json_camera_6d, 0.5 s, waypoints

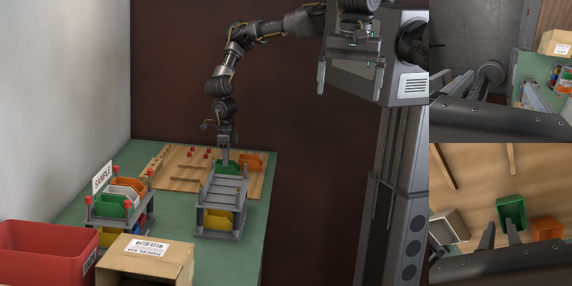R 42 70 2173, 2 95 31, 16 -31 94, 24. L 294 -114 1271, -4 94 33, -95 -14 29, 110. Base. Camera 840, 4 -94 -33
{"right": {"position": [0.042, 0.070, 2.173], "rotation": [-0.988, -0.026, 0.155, 0.156, -0.314, 0.937], "gripper": 0.024}, "left": {"position": [0.294, -0.114, 1.271], "rotation": [-0.322, 0.297, -0.899, -0.946, -0.142, 0.292], "gripper": 0.110}, "base": [0.000, 0.000, 0.000]}

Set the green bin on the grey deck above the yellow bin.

{"right": {"position": [0.041, 0.089, 2.179], "rotation": [-0.988, -0.026, 0.155, 0.155, -0.313, 0.937], "gripper": 0.024}, "left": {"position": [0.294, -0.113, 1.271], "rotation": [-0.323, 0.295, -0.899, -0.945, -0.146, 0.292], "gripper": 0.110}, "base": [0.000, 0.000, -0.001]}
